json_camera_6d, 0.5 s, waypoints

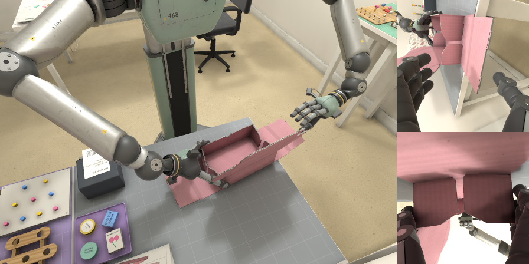R 48 105 742, 75 8 65, -43 -69 58, 126, tips 0 -82 142, 23 78 144, 0 79 144, -23 77 144. L 363 -23 820, -80 60 4, 37 43 82, 93, tips 0 56 145, 23 -54 147, 0 -54 147, -23 -54 146. Base. Camera 686, -2 -64 -77
{"right": {"position": [0.048, 0.105, 0.742], "rotation": [-0.496, 0.719, 0.486, -0.434, -0.690, 0.579], "gripper": 0.126, "thumb": [0.000, -0.082, 0.142], "index": [0.023, 0.078, 0.144], "middle": [0.000, 0.079, 0.144], "ring": [-0.023, 0.077, 0.144]}, "left": {"position": [0.363, -0.023, 0.820], "rotation": [-0.472, -0.677, 0.565, 0.366, 0.432, 0.824], "gripper": 0.093, "thumb": [0.000, 0.056, 0.145], "index": [0.023, -0.054, 0.147], "middle": [0.000, -0.054, 0.147], "ring": [-0.023, -0.054, 0.146]}, "base": [0.000, 0.000, 0.000]}

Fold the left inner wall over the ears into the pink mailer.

{"right": {"position": [0.048, 0.105, 0.742], "rotation": [-0.495, 0.719, 0.488, -0.433, -0.691, 0.579], "gripper": 0.126, "thumb": [0.000, -0.080, 0.143], "index": [0.023, 0.079, 0.144], "middle": [0.000, 0.078, 0.145], "ring": [-0.023, 0.076, 0.145]}, "left": {"position": [0.336, -0.003, 0.817], "rotation": [-0.469, -0.678, 0.566, 0.310, 0.474, 0.824], "gripper": 0.093, "thumb": [0.000, 0.056, 0.145], "index": [0.023, -0.055, 0.147], "middle": [0.000, -0.055, 0.147], "ring": [-0.023, -0.055, 0.146]}, "base": [0.000, 0.000, 0.000]}
